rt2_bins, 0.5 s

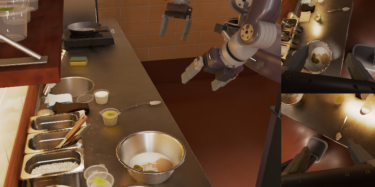R 322 -241 317, 29 26 -92, 60 -80 -3, 94. L 363 165 303, 33 -56 -76, -93 -7 -35, 94. Camera 697 916 676, -18 -87 -46, -98 21 0

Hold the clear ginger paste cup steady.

0 128 129 113 128 128 128 0 128 128 113 128 128 128 0
